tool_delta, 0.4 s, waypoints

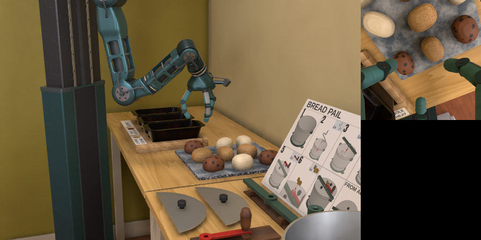R 69 357 1485, 0 100 0, -67 0 -74, 77, tips 0 -47 153, 41 23 153, -41 23 152. Base. Camera 529, 0 24 97, 100 1 0

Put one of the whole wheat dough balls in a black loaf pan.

R517520521500500503501t500501500i500500500m500500500
